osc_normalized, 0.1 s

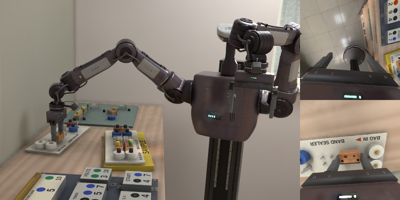R 331 -710 45, 0 0 -100, 98 21 0, 60. L 494 136 318, 0 0 -100, 0 -100 0, 110. Base. Camera 1528 207 560, -91 -36 -22, -37 93 5

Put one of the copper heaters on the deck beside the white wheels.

[-0.003, -0.001, -0.004, 0.000, 0.000, 0.000, 0.09, 0.000, 0.000, 0.000, 0.000, 0.000, 0.000, -1.00, 0.000, 0.000, 0.000]
